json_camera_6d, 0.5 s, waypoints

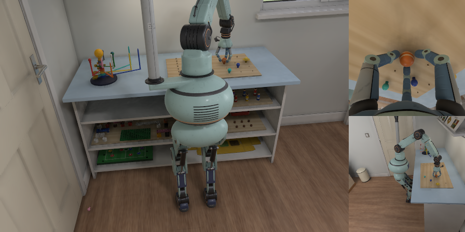R 336 -382 1882, 4 84 54, 99 -9 5, 39, tips 0 -26 147, 24 14 146, -24 14 147. Base. Camera 1536, -5 -84 -54
{"arm": {"position": [0.336, -0.382, 1.882], "rotation": [-0.092, -0.538, 0.838, 0.995, -0.086, 0.055], "gripper": 0.039, "thumb": [0.000, -0.026, 0.147], "index": [0.024, 0.014, 0.146], "middle": [-0.024, 0.014, 0.147]}, "base": [0.000, 0.000, 0.000]}

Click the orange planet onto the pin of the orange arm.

{"arm": {"position": [0.336, -0.382, 1.882], "rotation": [-0.095, -0.537, 0.838, 0.995, -0.086, 0.058], "gripper": 0.017, "thumb": [0.000, -0.017, 0.145], "index": [0.017, 0.010, 0.145], "middle": [-0.015, 0.008, 0.144]}, "base": [-0.001, 0.000, 0.000]}
